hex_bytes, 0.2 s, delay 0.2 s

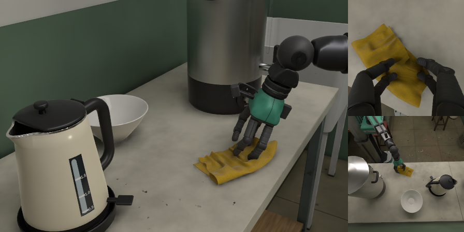R 153 457 757, -37 93 5, 10 -2 100, 46, tips 18 -31 146, 18 31 146, -18 33 147, -18 -29 146. Camera 479, -1 44 90, 100 3 0

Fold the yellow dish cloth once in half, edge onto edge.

7FE7FC7FC800800800A278008008008008008008007D28048007DC7FD
